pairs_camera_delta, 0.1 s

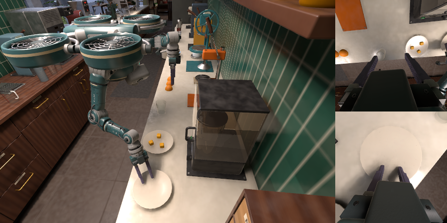R -103 335 819, 31 94 16, -85 35 -39, 40. L 33 -194 968, 3 78 63, -11 63 -77, 80. Camera 798, -3 -78 -63

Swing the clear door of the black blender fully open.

R: position x=-17 y=-18 z=+33 rotation rx=+0.6 ry=-0.5 rz=+0.6 grip=+1 | L: position x=+0 y=+0 z=+1
